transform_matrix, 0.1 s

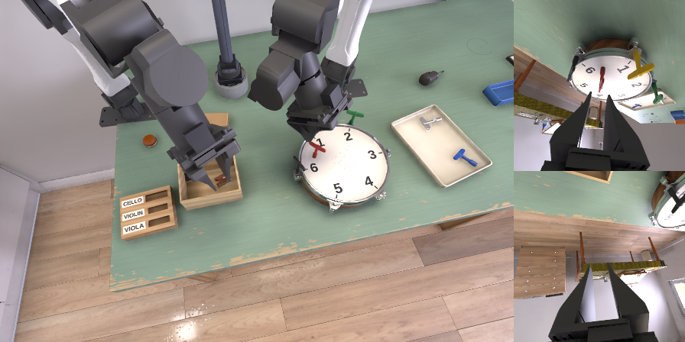R 410 -22 209, 56 35 -75, -53 85 1, 26. L 294 167 143, 35 38 -86, -73 69 1, 25. Camera 596 39 612, -44 1 -90, 11 99 -4
right matrix: -0.639 -0.525 0.562 0.410 -0.387 0.851 0.354 -0.022 -0.665 0.008 -0.747 0.209; gripper: 0.026
left matrix: -0.589 -0.727 0.352 0.294 -0.620 0.687 0.380 0.167 -0.518 0.006 -0.855 0.143; gripper: 0.025

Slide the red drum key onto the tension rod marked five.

right matrix: -0.641 -0.530 0.555 0.408 -0.392 0.848 0.357 -0.022 -0.660 0.011 -0.751 0.207
left matrix: -0.573 -0.738 0.356 0.295 -0.625 0.674 0.393 0.169 -0.530 0.002 -0.848 0.144
